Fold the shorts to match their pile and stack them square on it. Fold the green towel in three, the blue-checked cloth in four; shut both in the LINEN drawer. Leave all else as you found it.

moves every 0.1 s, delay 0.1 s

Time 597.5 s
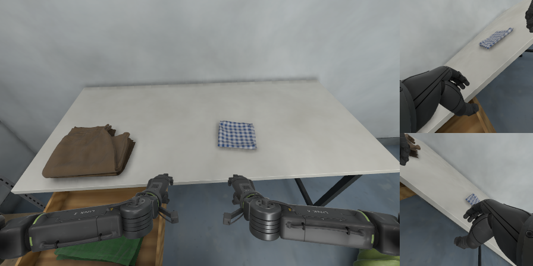C545 R527642322489597523492476597044t512511605i518567605m503568605r489567603l477569592e606591274 L473642322510597523495524403043t513489604i518433605m503432605r489433602l477430592e393594269 E500546

B501486499
B502494499
B509494497
L499500500 B521487493
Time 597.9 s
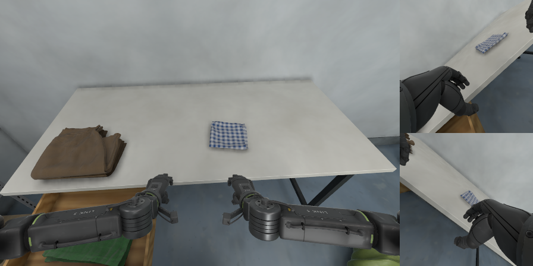C545 R527642322489597523492476597044t512511605i518567605m503568605r489567603l477569592e606592274 L473642322510597523495524403043t513489604i518433605m503432605r489433602l477430592e393594270 E500546

B534478489
B543472486
B547468484
B547468484
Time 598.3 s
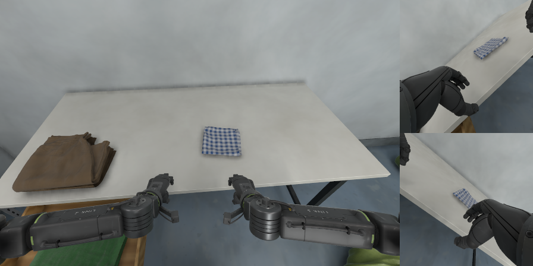C545 R528642323490597523492476597044t512511605i518567605m503568605r489567603l477569592e609591275 L474642323510597523495524403043t513489604i518433605m503432605r489433602l477430592e396595271 E500546

B543471486
B536476488
B525483491
B512492496
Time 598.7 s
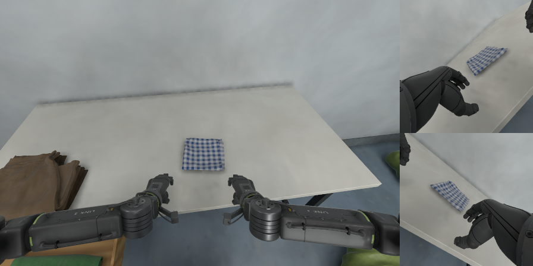C546 R527642321489597523492476597044t512511605i518567605m503568605r489567603l477569592e607591272 L473642322510597523495524403043t513489604i518433605m503432605r489433602l477430592e394594268 E500546

hold
R497498496
hold
hold
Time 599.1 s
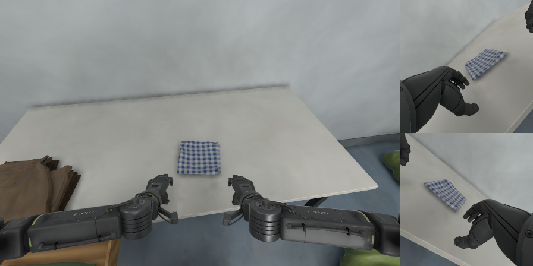C545 R527642321489597523492476597044t512511605i518567605m503568605r489567603l477569592e607592274 L473642322510597523495524403043t513489604i518433605m503432605r489433602l477430592e394594269 E500546

hold
hold
hold
hold
